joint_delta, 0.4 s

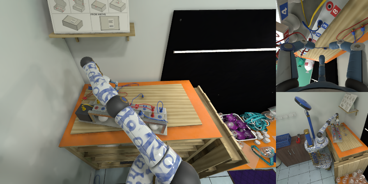R joints -47 70 -51 23 27 104 36, 572 304 1038, 1 -37 -93, 98 -16 7, 41, tips 0 -29 133, 25 15 132, -25 14 132. Torso joints 571. Base. Head -3 46. Camera 21 147 1597, 70 -3 -72, -5 -100 0

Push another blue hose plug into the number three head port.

R496485499511497499496495t500503499i497498499m503498499 B500500500 E500500
